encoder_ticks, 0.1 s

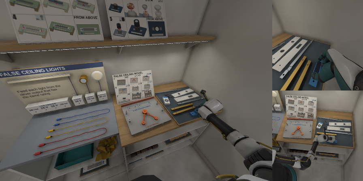R joints -3 63 79 24 -50 107, 441 -706 907, 52 2 -85, 4 -100 0, 23, tips 15 20 125, 15 73 125, 6 44 74, -10 41 66, -21 39 60. Torso joints 353. Base. Camera 91 -34 1469, 77 -25 -59, -30 -95 1
2013,2769,2948,2318,1477,3267,23,15,20,125,15,73,125,6,44,74,-10,41,66,-21,39,60,353,0,0,2048

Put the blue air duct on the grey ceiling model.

2043,2745,2881,2299,1524,3259,23,15,20,125,15,74,125,6,44,74,-10,41,66,-21,39,60,353,0,0,2048
